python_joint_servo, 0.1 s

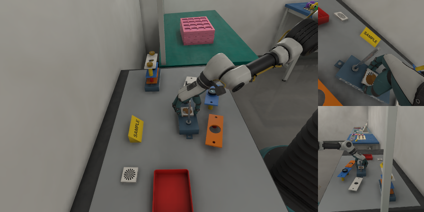R joints 24 20 56 -3 -49 35, 539 -468 45, 1 0 -100, 80 -60 0, 50, tips 15 13 125, 24 78 126, 6 78 125, -10 40 66, -21 39 59. Torso joints 425. Base. Camera 898 -111 538, -39 -63 -67, -81 58 -7
arm.servo_j([0.421, 0.341, 0.974, -0.045, -0.854, 0.616])
arm.gripper.move(0.050)
arm.move_thumb(0.015, 0.013, 0.125)
arm.move_index(0.024, 0.078, 0.126)
arm.move_middle(0.006, 0.078, 0.125)
arm.move_ring(-0.010, 0.040, 0.066)
arm.move_little(-0.021, 0.039, 0.059)
torso.move(0.425)
base.move(0.000, 0.000, 0.000)

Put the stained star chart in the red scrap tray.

arm.servo_j([0.412, 0.344, 0.996, -0.042, -0.867, 0.617])
arm.gripper.move(0.032)
arm.move_thumb(0.015, 0.021, 0.124)
arm.move_index(0.024, 0.074, 0.125)
arm.move_middle(0.006, 0.074, 0.124)
arm.move_ring(-0.010, 0.040, 0.063)
arm.move_little(-0.021, 0.039, 0.056)
